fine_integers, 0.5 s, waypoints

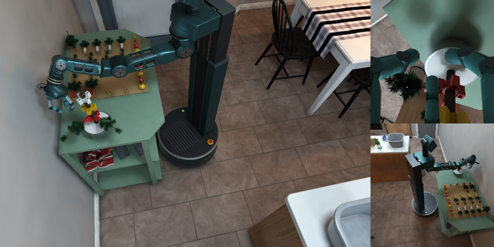R 725 -120 1020, 6 19 -98, -99 -11 -9, 38, tips 0 -27 153, 24 14 153, -23 13 152. Base. Camera 684 814 2048, -33 -42 -85, -81 59 2
72512,-12032,102006,-22058,19645,1170,3785,0,-2746,15269,2361,1363,15256,-2334,1347,15228,0,0,0

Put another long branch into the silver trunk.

66264,-28614,97082,-19209,22594,1024,3774,0,-2695,15266,2361,1390,15251,-2334,1374,15223,0,0,1
